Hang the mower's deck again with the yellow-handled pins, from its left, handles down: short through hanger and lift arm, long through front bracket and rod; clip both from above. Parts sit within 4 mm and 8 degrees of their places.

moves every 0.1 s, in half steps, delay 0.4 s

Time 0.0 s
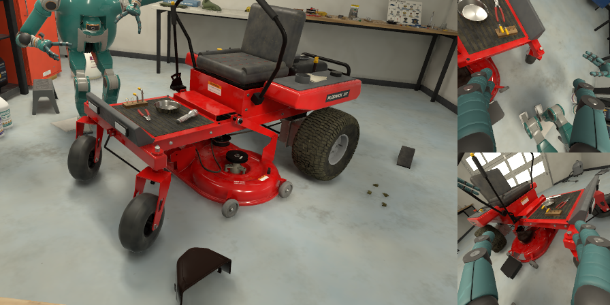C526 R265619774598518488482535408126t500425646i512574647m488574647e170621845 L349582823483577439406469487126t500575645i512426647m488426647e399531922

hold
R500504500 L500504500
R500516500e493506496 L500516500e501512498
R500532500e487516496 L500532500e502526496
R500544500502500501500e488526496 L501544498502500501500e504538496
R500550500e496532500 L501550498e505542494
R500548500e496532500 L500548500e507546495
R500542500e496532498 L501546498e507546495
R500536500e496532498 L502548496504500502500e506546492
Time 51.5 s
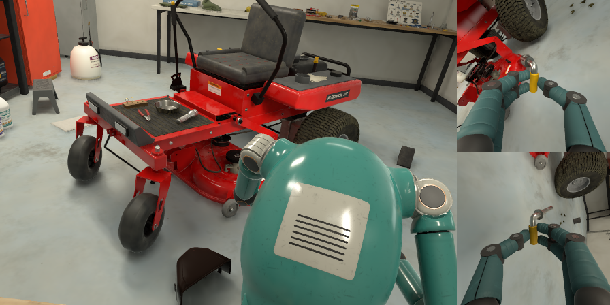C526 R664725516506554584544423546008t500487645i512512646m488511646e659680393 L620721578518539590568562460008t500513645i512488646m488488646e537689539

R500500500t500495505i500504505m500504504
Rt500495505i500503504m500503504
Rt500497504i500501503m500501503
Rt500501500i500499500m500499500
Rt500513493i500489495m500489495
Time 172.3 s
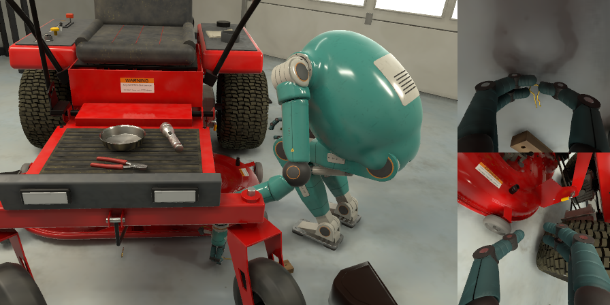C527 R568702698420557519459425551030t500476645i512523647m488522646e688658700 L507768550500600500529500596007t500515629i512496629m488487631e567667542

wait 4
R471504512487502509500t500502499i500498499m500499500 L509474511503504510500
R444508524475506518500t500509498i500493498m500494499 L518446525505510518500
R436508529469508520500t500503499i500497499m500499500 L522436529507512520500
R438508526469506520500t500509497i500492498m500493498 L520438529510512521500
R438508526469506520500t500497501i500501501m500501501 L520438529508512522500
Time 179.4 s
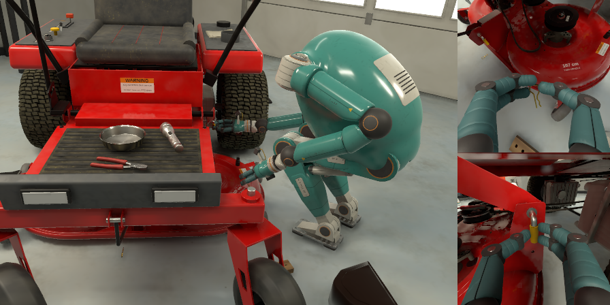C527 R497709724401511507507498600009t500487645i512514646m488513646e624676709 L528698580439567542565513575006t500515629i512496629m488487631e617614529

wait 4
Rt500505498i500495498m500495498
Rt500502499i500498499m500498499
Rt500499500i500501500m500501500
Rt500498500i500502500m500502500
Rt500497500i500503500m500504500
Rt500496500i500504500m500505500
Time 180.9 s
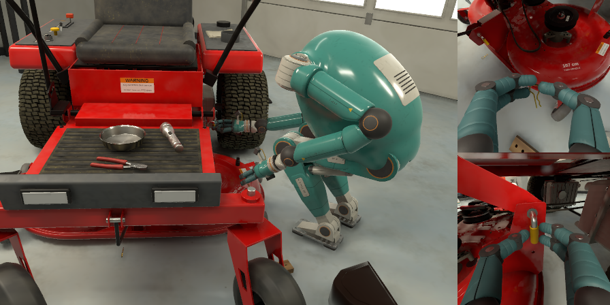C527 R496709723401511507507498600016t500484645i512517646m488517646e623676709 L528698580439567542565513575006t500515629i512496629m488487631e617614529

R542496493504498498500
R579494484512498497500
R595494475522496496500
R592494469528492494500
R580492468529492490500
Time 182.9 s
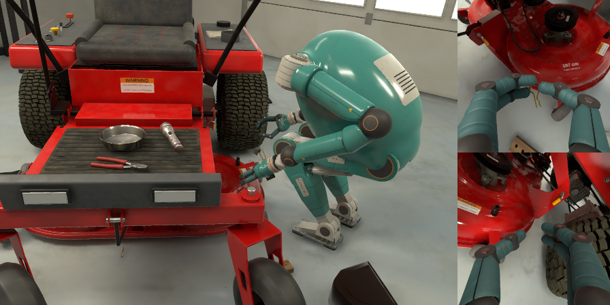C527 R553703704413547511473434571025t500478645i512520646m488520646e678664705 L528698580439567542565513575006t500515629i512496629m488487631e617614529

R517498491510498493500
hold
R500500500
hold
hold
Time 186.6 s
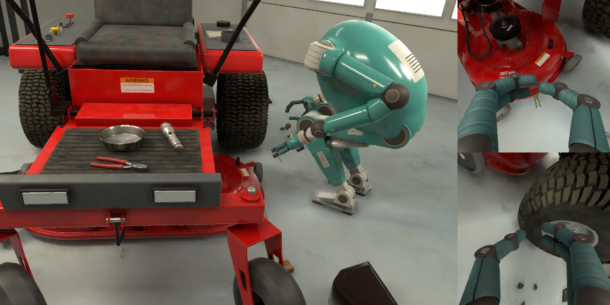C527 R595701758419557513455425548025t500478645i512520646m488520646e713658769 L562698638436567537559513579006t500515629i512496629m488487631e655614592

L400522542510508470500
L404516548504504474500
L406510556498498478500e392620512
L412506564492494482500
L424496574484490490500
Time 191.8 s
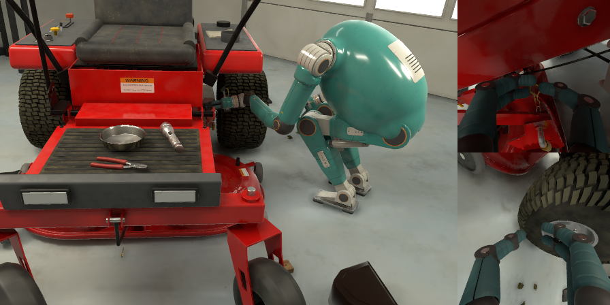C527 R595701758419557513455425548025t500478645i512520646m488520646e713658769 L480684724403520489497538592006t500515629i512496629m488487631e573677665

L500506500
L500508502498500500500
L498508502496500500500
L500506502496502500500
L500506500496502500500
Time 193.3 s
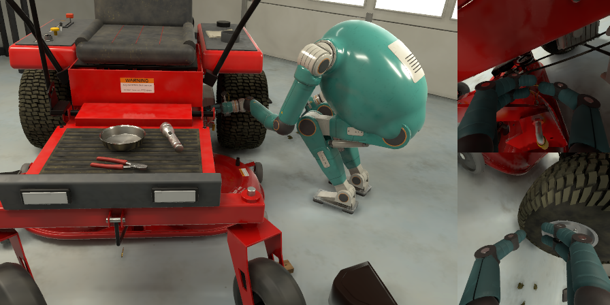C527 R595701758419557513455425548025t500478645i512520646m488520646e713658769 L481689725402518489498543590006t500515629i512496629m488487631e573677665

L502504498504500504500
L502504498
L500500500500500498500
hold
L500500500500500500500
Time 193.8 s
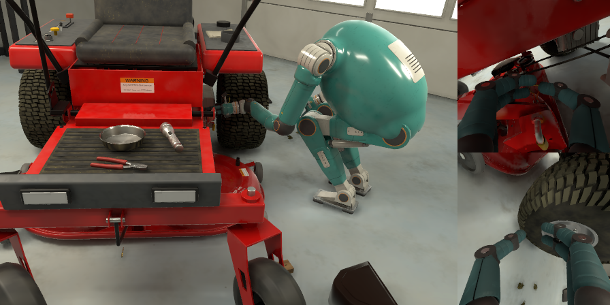C527 R595701758419557513455425548025t500478645i512520646m488520646e713658769 L481690724402515490497541591006t500515629i512496629m488487631e573677664

hold
hold
hold
Lt500498499m500503498
L500498500t500499500m500501500
L500496502t500501500i500499500m500499500
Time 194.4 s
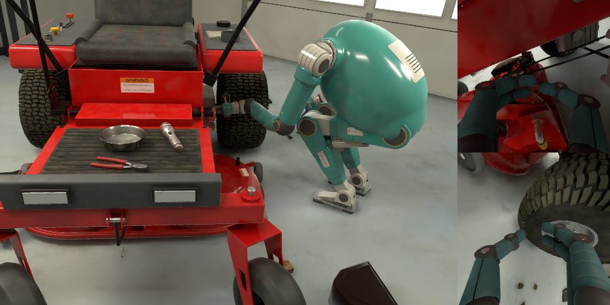C527 R595701758419557513455425548025t500478645i512520646m488520646e713658769 L481690724402515490497541591006t500515629i512496629m488487631e573677664

L502492504502498500500t500503500i500497500m500497500
L510480502504498498500t500505500i500495500m500495500
L522470498506500496500t500506500i500487501m500494500
L532474492510498490500t500503500i500488501m500496500
L538480486514498486500i500490501
L540486482514498484500i500495501
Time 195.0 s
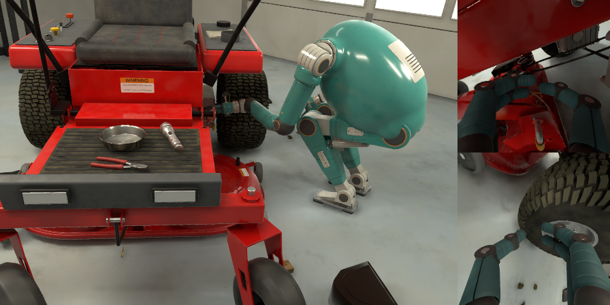C527 R595701758419557513455425548025t500478645i512520646m488520646e713658769 L481688725402515489496540592009t500517630i512495629m488486631e573677665

L542490482514498482500
L542492482516498480500
L540494480516498480500
L532496482512498484500e526502492
L524496488508498488500e516502494
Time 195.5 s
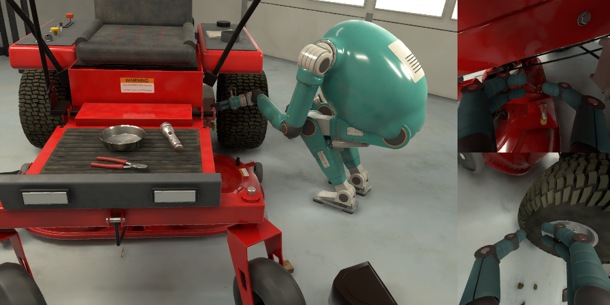C527 R595701758419557513455425548025t500478645i512520646m488520646e713658769 L491683721404528490499530595022t500521630i512482630m488481631e581679663

L514498494
L504500498502500498500
L500500500
hold
hold
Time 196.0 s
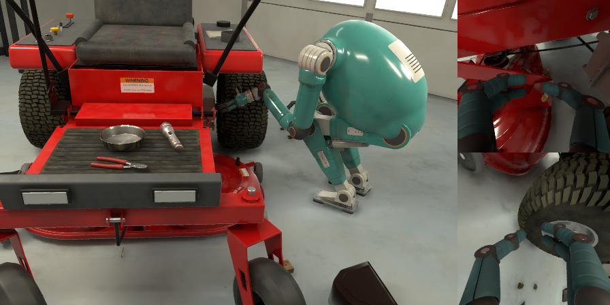C527 R595701758419557513455425548025t500478645i512520646m488520646e713658769 L500682717410543493502519598022t500521630i512481630m488481631e590680661

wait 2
Lt500502502i500497502m500498502
Lt500513511i500486511m500487511
Lt500532517i500466517m500466517
Lt500544514i500457514m500457514
Lt500539506i500462506m500462506
Lt500525500
Lt500513498i500486498m500486498
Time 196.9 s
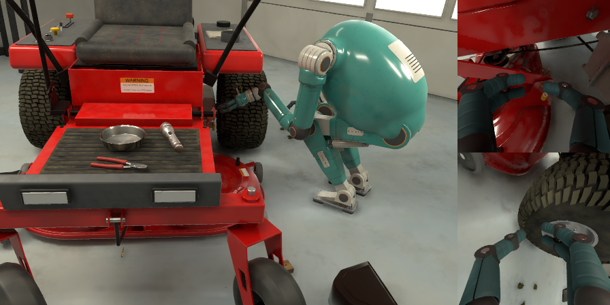C527 R595701758419557513455425548025t500478645i512520646m488520646e713658769 L500682717410543494502518598028t500524633i512478634m488478634e590680661

hold
hold
Lt500491500i500509500m500508500
Lt500488500i500512500m500512500
Lt500489500i500512500m500511500
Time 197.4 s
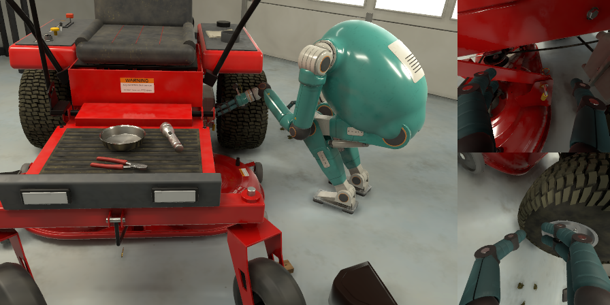C527 R595701758419557513455425548025t500478645i512520646m488520646e713658769 L500682717410543494502518598125t500573646i512431647m488431648e590680661

Lt500491499i500511499m500510499
Lt500494500i500511500m500511500
Lt500494500i500512500m500511500
Lt500494500i500512500m500512500
Lt500493500i500512500m500511500
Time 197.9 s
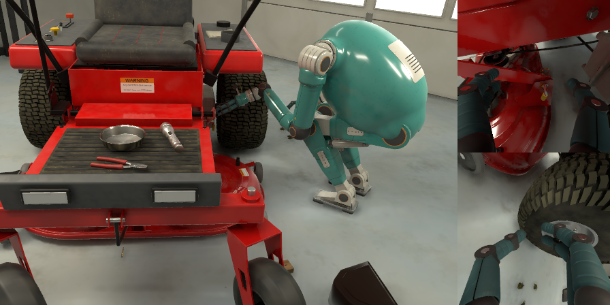C527 R595701758419557513455425548025t500478645i512520646m488520646e713658769 L500682717410543494502518598109t500564646i512438647m488438647e590680661

Lt500493500i500512500m500511500
Lt500492500i500512500m500512500
Lt500491500i500512500m500512500
Lt500491500i500512500m500512500
Lt500491500i500512500m500512500
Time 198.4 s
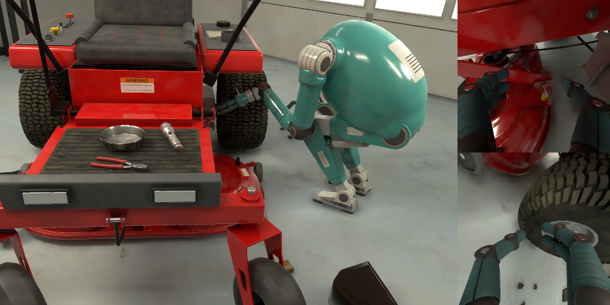C527 R595701758419557513455425548025t500478645i512520646m488520646e713658769 L500682717410543494502518598083t500554646i512455647m488454647e590680661

Lt500491500i500512500m500512500
Lt500488500i500511500m500513500
Lt500488500i500505500m500506500
Lt500487500i500504500m500506500
Lt500487500
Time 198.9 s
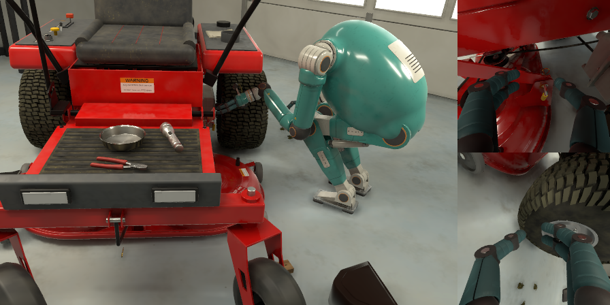C527 R595701758419557513455425548025t500478645i512520646m488520646e713658769 L500682717410543494502518598054t500542646i512472647m488470647e590680661

Lt500497499i500504499m500504499
Lt500497500i500501500m500501500
Lt500497499i500501499m500501499
Lt500493498i500503499m500503499
Lt500499500i500500501m500500499
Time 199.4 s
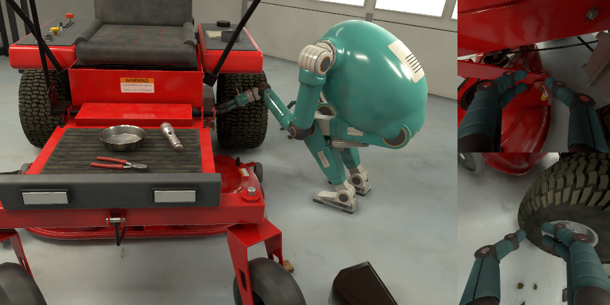C527 R595701758419557513455425548025t500478645i512520646m488520646e713658769 L500682717410543494502518598026t500525646i512481647m488482647e590680661

Lt500498499i500502500m500502500
Lt500500501i500498501m500498501
Li500499500
hold
hold
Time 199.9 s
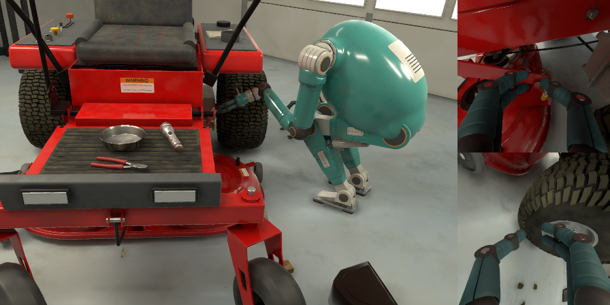C527 R595701758419557513455425548025t500478645i512520646m488520646e713658769 L500682717410543494502518598018t500519645i512484646m488485646e590680661

L490498506492506498500
L482498512486510494500
L478498514484512492500
L478498514482512494500
L476498514482512494500
L476498514484514492500
L476498516484514492500
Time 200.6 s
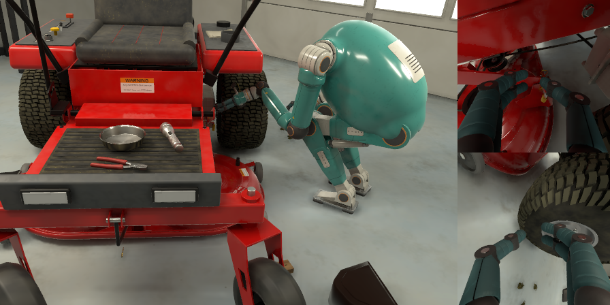C527 R595701758419557513455425548025t500478645i512520646m488520646e713658769 L498682719411545495507525597018t500519646i512483647m488483647e588680662

L476500514484512494500
L474508510488508496500e468494502
L472514506494506498500
L476516502
L484514500
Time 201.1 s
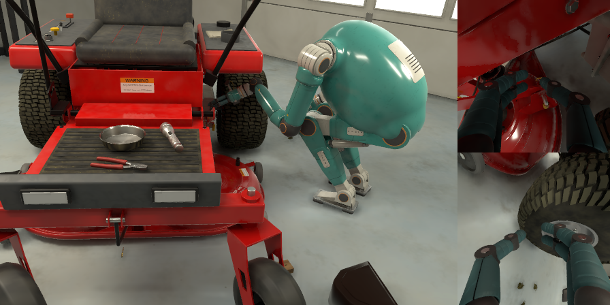C527 R595701758419557513455425548025t500478645i512520646m488520646e713658769 L491681723414550498521539590018t500519646i512483647m488483647e580678665

L492506500500500500500
L498502500
hold
hold
hold
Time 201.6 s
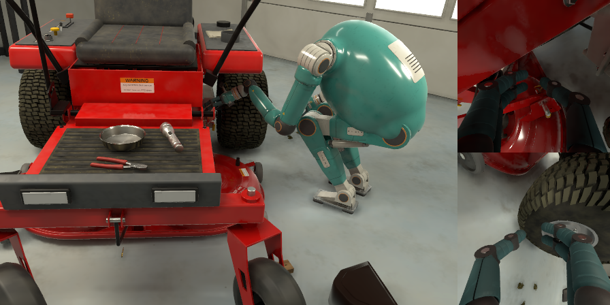C527 R595701758419557513455425548025t500478645i512520646m488520646e713658769 L485685724414551499524543587018t500519646i512483647m488483647e574677665

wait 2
L498508504496500496500
L496514508492502494500
L496516504
L498514500498500498500
L500512498
L500510498
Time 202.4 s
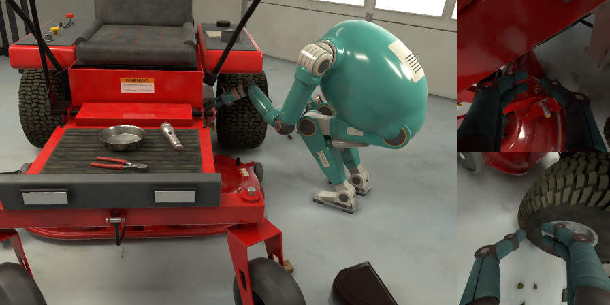C527 R595701758419557513455425548025t500478645i512520646m488520646e713658769 L485686725415553498525544586018t500519646i512483647m488483647e574677666

L500508498
L500506498
hold
L500502500
hold
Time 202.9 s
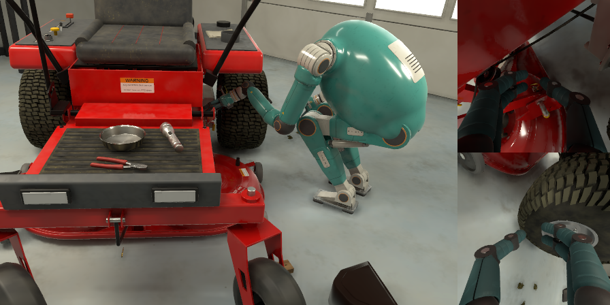C527 R595701758419557513455425548025t500478645i512520646m488520646e713658769 L485689725416554497526545585018t500519646i512483647m488483647e573677666

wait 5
L498500500t500496500i500504500m500504500
Lt500495500i500505500m500505500
Lt500495500i500505500m500505500
Li500505500m500502500
Lt500497498i500501499m500503498
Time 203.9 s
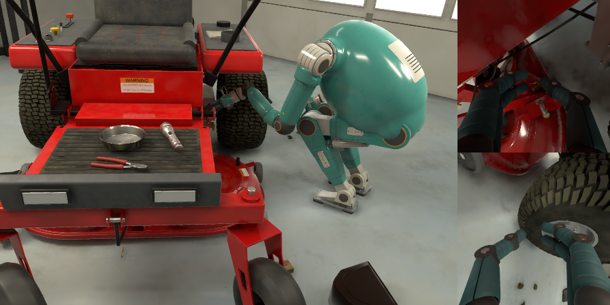C527 R595701758419557513455425548025t500478645i512520646m488520646e713658769 L485690725416554497526545585018t500518646i512483647m488483647e574677666

Lt500494497i500503498m500506497
Lt500493497i500503498m500508497
hold
Li500502499
Lm500509497
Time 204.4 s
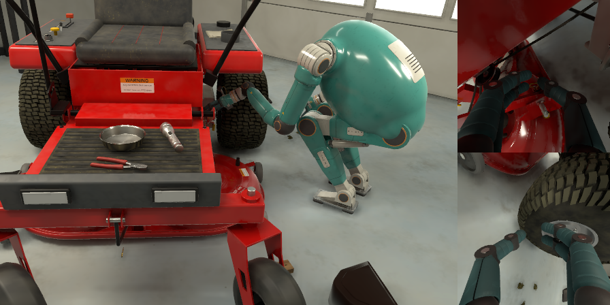C527 R595701758419557513455425548025t500478645i512520646m488520646e713658769 L484690725416554497526545585010t500514645i512489646m488485647e573677666

Li500501500
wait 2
L500500500502498500500
L500498498508492502500
L500496498512486504500
L500496498512486504500
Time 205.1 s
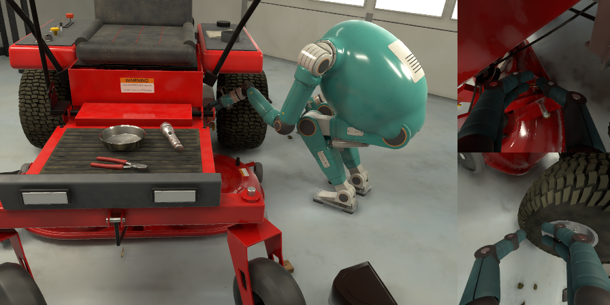C527 R595701758419557513455425548025t500478645i512520646m488520646e713658769 L484690724416554497526545585007t500513645i512492645m488485647e573677666

L500498498510486504500
L500500496510486504500
L500500498512486504500
L500498498512486504500
L500500498508488504500
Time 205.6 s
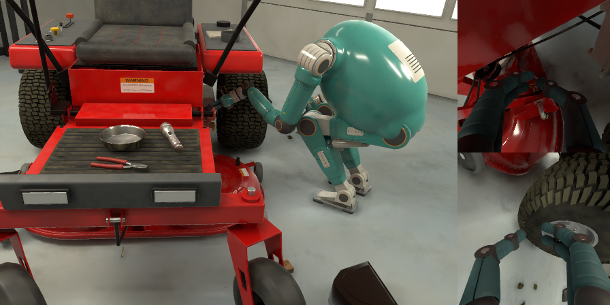C527 R595701758419557513455425548025t500478645i512520646m488520646e713658769 L484689724415552494517539591007t500513645i512492645m488485647e575677668

hold
hold
L500500500
hold
hold
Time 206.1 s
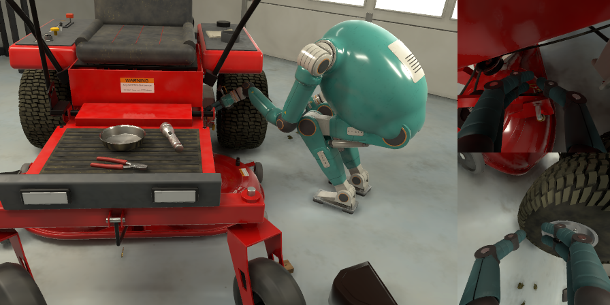C527 R595701758419557513455425548025t500478645i512520646m488520646e713658769 L484689723414550488505531595007t500513645i512492645m488485647e577676671

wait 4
L498500500
L496500500
hold
hold
Li500501500
Lt500498500m500504499
Lt500501500i500499500m500499500
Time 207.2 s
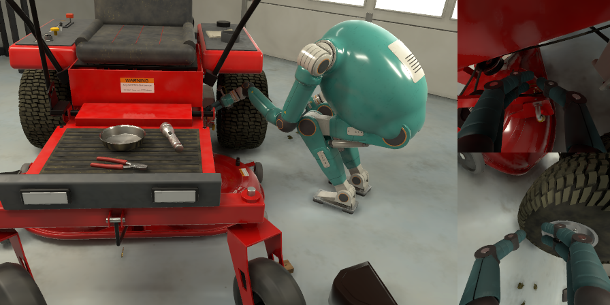C527 R595701758419557513455425548025t500478645i512520646m488520646e713658769 L484689723414550488504531595007t500513645i512492645m488485647e576676671

Lt500502500i500497500m500498500
Lt500503499i500496500m500497500
Li500496500m500497500
Lt500502500
Lt500501500m500497500
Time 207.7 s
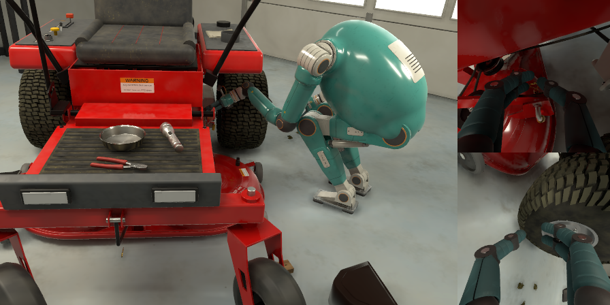C527 R595701758419557513455425548025t500478645i512520646m488520646e713658769 L484689723414550488504531595008t500514645i512493645m488485647e576676671

hold
L500498500
hold
L500492502
L500486502
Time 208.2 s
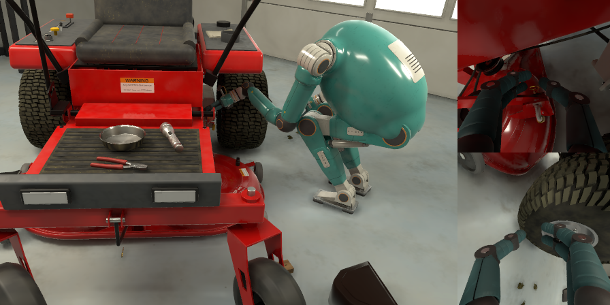C527 R595701758419557513455425548025t500478645i512520646m488520646e713658769 L484689723414550488505531595015t500517645i512488645m488482647e576676671

L500482502506498498500i500497501m500501500
L500482502512496498500t500501501i500496502m500502500
L500484502516496496500i500496502
L500486500518494494500t500501501i500497501
L500490502514496496500t500501500i500498500
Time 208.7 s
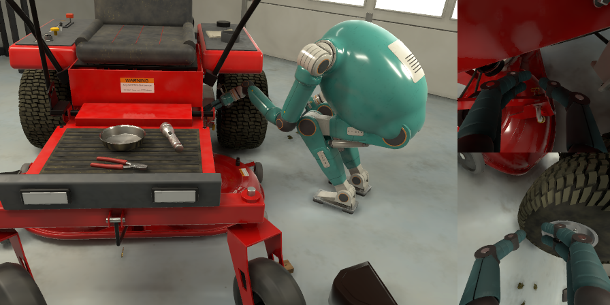C527 R595701758419557513455425548025t500478645i512520646m488520646e713658769 L484687723414550488504530595016t500517645i512488645m488480647e576676672

hold
L500500500i500499500
hold
hold
hold
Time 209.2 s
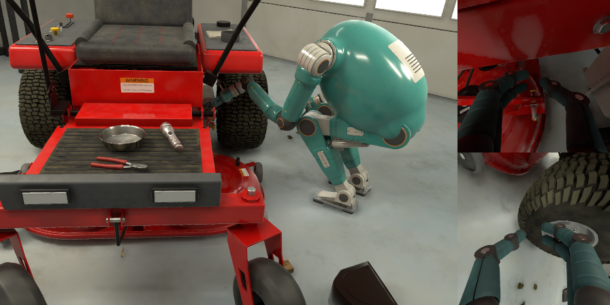C527 R595701758419557513455425548025t500478645i512520646m488520646e713658769 L484683724417555492502517598018t500518646i512484646m488482647e577675674

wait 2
L504500504
L506500510
L506500512
L504502510
L502506508
L498508506
L496506502
L496506500
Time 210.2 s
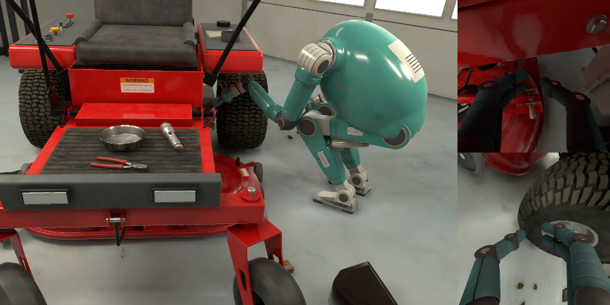C527 R595701758419557513455425548025t500478645i512520646m488520646e713658769 L485683726417554492502517598019t500519645i512483646m488482647e578675675

L496506500
L496506500
L496506498
L496506498
L496506500
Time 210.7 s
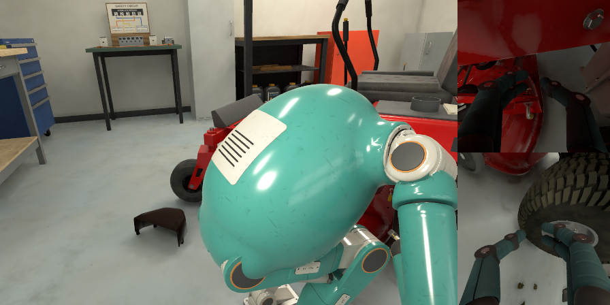C522 R645671435558557558566425508025t500478645i512520646m488520646e584629332 L685655542542554572579517441019t500519645i512483646m488482647e589645497

L502504503
L502506503
L502506503
L502506503
L500508503
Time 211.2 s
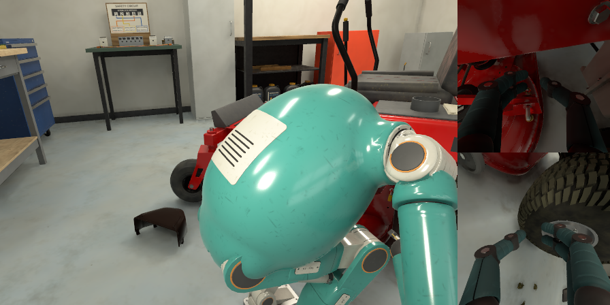C522 R645671435558557558566425508025t500478645i512520646m488520646e584629332 L685657543542554572579517441019t500519645i512483646m488482647e589645497

L500508503
L502510503m500500499
L499500498
hold
hold
